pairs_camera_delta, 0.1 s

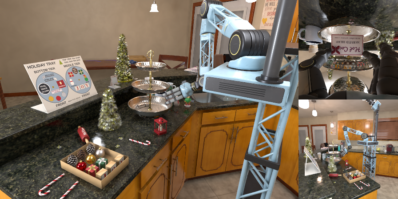R 165 -28 1488, -76 32 57, -52 25 -82, 94, tips 0 -63 176, 30 99 175, 0 55 178, -30 99 175. Base. Camera 681, 1 -94 -35

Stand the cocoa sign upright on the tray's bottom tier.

position x=-33 y=+8 z=+10 rotation rx=+4.9 ry=-6.5 rz=+6.1 grip=-15 thumb thumb_x=+0 thumb_y=+13 thumb_z=+0 index index_x=+0 index_y=+0 index_z=+0 middle middle_x=+0 middle_y=-21 middle_z=-2 ring ring_x=+0 ring_y=+0 ring_z=+0 | base forward=+0 left=+0 turn_left=+0.0
